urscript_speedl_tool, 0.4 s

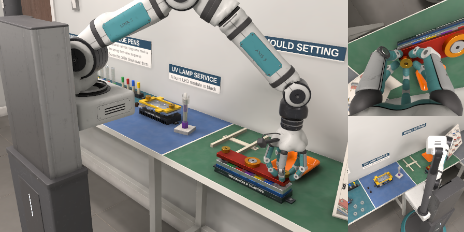R 334 548 917, 0 100 0, 50 0 87, 34, tips 0 -25 147, 23 -8 146, 14 20 147, -15 21 147, -24 -8 147. Base. Camera 633, 0 37 93, 100 -1 0

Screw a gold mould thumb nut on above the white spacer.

speedl(in_tool([0.001, 0.000, 0.001, 0.00, 0.00, -1.92]), a=5)
rq_move(199)
set_thumb([0.000, 0.000, 0.000])
set_index([0.000, 0.000, 0.000])
set_middle([0.000, 0.000, 0.000])
set_ring([0.000, 0.000, 0.000])
set_little([0.000, 0.000, 0.000])
set_base([0.000, 0.000, 0.000])
